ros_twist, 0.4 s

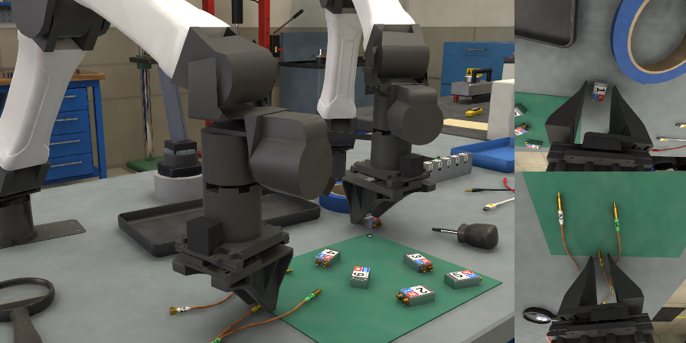R 433 -103 14, -1 1 -100, 95 31 -1, 25. L 292 180 16, -3 2 -100, -4 100 2, 43. Camera 887 -392 298, -82 51 -25, 53 85 0

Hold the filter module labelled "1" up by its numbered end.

right_twist: {linear: {x: 0.000, y: 0.000, z: 0.000}, angular: {x: 0.01, y: 0.00, z: 0.00}}
right_gripper: {position: 0.025}
left_twist: {linear: {x: 0.002, y: -0.001, z: -0.008}, angular: {x: -0.01, y: 0.00, z: -0.01}}
left_gripper: {position: 0.043}
